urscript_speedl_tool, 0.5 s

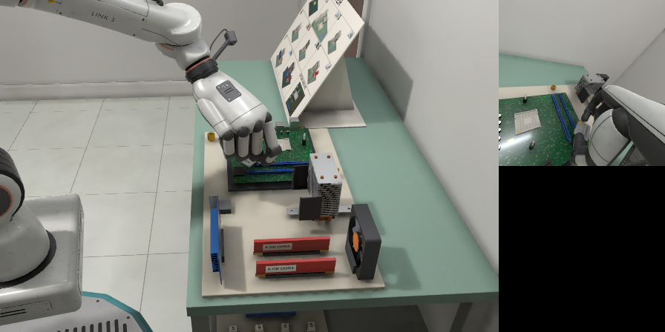R 5 583 834, 12 99 4, 70 -6 -72, 17, tips 25 39 154, 25 91 156, 9 64 89, -14 61 80, -31 59 73. Base. Camera 644, 0 58 81, 100 0 0

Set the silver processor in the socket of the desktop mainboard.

speedl(in_tool([0.060, -0.015, 0.008, 0.16, 0.06, -1.20]), a=5)
rq_move(252)
set_thumb([0.000, 0.000, 0.000])
set_index([0.000, 0.000, 0.000])
set_middle([0.000, 0.000, 0.000])
set_ring([0.000, 0.000, 0.000])
set_little([0.000, 0.000, 0.000])
set_base([0.000, 0.000, 0.000])
